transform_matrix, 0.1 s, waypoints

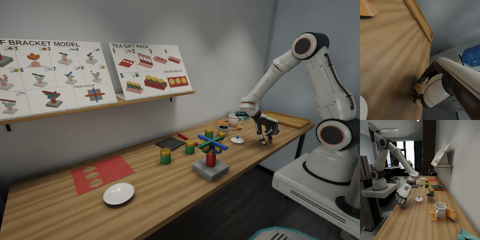R 427 -186 22, -37 2 -93, -7 -100 1, 18, tips 21 39 177, 22 94 179, 9 62 105, -14 57 93, -30 56 84. Base. Camera -115 841 536, 79 -52 -34, -55 -83 -1
matrix: 0.927 -0.075 -0.368 0.427 -0.072 -0.997 0.020 -0.186 -0.369 0.008 -0.929 0.022; gripper: 0.018; thumb: 0.021 0.039 0.177; index: 0.022 0.094 0.179; middle: 0.009 0.062 0.105; ring: -0.014 0.057 0.093; little: -0.030 0.056 0.084
base: 0.000 0.000 0.000

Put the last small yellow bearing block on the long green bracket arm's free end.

matrix: 0.927 -0.075 -0.366 0.429 -0.073 -0.997 0.021 -0.187 -0.367 0.008 -0.930 0.021; gripper: 0.007; thumb: 0.021 0.045 0.177; index: 0.022 0.084 0.178
base: 0.000 -0.001 0.000
